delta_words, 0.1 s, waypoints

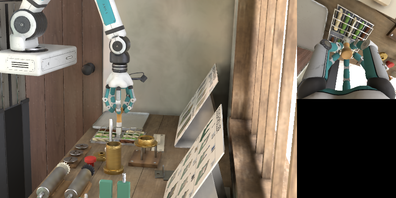R -103 480 1799, 0 100 0, -61 0 -79, 41, tips 0 -28 147, 27 -9 146, 16 23 147, -17 24 147, -27 -9 147. Base. Camera 1423, 1 24 97, 100 -2 0

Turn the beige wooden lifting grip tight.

R right 1 up 2 near 1 ccw 14 open 1t500500499i500500500m500500500r500500499l500500500 B500500500
